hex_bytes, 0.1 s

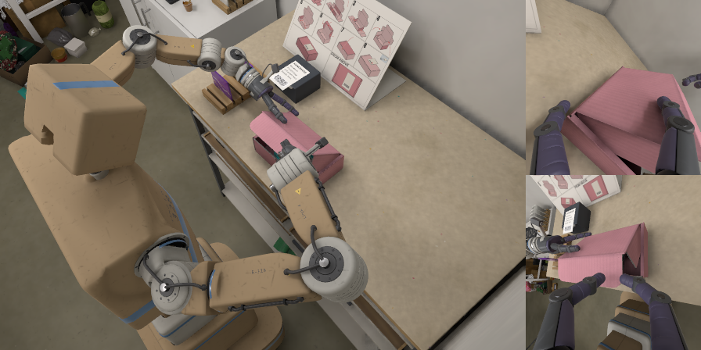R -7 925 627, 4 77 64, 55 52 -66, 20, tips 0 -20 145, 0 17 145. L -27 1012 841, 68 42 -61, -23 -66 -71, 126, tips 0 74 146, 0 -73 146. Base. Camera 1968, -9 84 53, 99 11 0

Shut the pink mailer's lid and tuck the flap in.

7D673284A7D782A7FCEF98008437E38007927D3800800800800800800008800800800800800800800800800
